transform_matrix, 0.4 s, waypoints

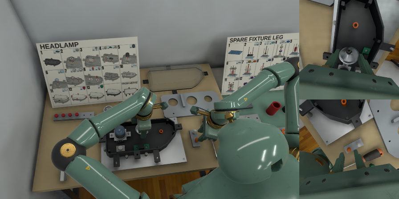R 372 -59 84, 10 15 -98, 86 -51 1, 30. L 489 152 69, 0 1 -100, -97 23 1, 57. Base. Camera 89 314 902, 52 -24 -82, -37 -93 4
right matrix: 0.496 0.863 0.095 0.372 0.850 -0.505 0.151 -0.059 0.178 0.006 -0.984 0.084; gripper: 0.030
left matrix: -0.233 -0.972 -0.002 0.489 -0.972 0.233 0.011 0.152 -0.010 0.005 -1.000 0.069; gripper: 0.057
base: 0.000 0.000 0.000

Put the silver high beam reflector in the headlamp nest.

right matrix: 0.496 0.863 0.096 0.372 0.850 -0.505 0.150 -0.059 0.178 0.007 -0.984 0.084
left matrix: -0.233 -0.972 -0.002 0.490 -0.972 0.233 0.011 0.152 -0.010 0.005 -1.000 0.055; gripper: 0.047
